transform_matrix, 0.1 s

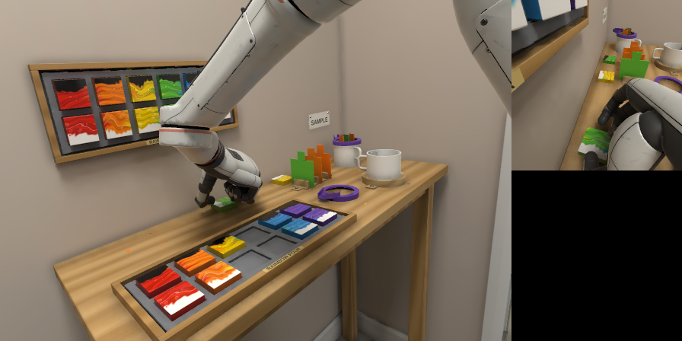R 731 95 20, 52 9 -85, 16 -99 0, 32, tips 23 30 158, 23 103 159, 9 62 105, -14 57 94, -30 55 85. Base. Camera 44 326 280, 87 -42 -26, -45 -89 -10
matrix: 0.838 0.163 0.521 0.731 0.138 -0.987 0.088 0.095 0.528 -0.001 -0.849 0.020; gripper: 0.032; thumb: 0.023 0.030 0.158; index: 0.023 0.103 0.159; middle: 0.009 0.062 0.105; ring: -0.014 0.057 0.094; little: -0.030 0.055 0.085
base: 0.000 0.000 0.000

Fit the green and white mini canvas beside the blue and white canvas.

matrix: 0.837 0.164 0.522 0.733 0.138 -0.987 0.087 0.096 0.529 -0.001 -0.849 0.012; gripper: 0.031; thumb: 0.023 0.031 0.156; index: 0.023 0.102 0.158; middle: 0.009 0.062 0.104; ring: -0.014 0.057 0.093; little: -0.029 0.056 0.085
